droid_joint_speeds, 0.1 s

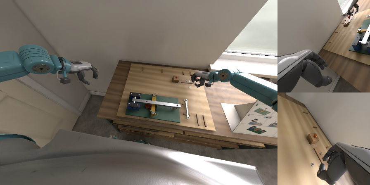R joints 71 48 -85 69 81 -34 -4, 602 -314 55, 0 0 -100, 91 42 0, 4, tips 18 33 107, 18 61 108, 6 43 74. L joints 100 88 -105 131 63 -48 33, 411 320 199, 0 0 -100, -94 34 0, 33, tips 15 -23 124, 23 -70 126, 7 -71 126. Torso joints 326. Base. Camera 130 12 588, 53 9 -84, 17 -99 0

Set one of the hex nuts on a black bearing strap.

[-0.04, -0.03, -0.02, 0.00, -0.07, 0.05, 0.07, 0.95, 0.000, 0.000, 0.000, 0.000, 0.000, 0.000, 0.000, 0.000, 0.000, 0.00, 0.00, 0.00, 0.00, 0.00, 0.00, 0.00, 0.65, 0.000, 0.000, 0.000, 0.000, 0.000, 0.000, 0.000, 0.000, 0.000, 0.000, 0.000, 0.000, 0.00]
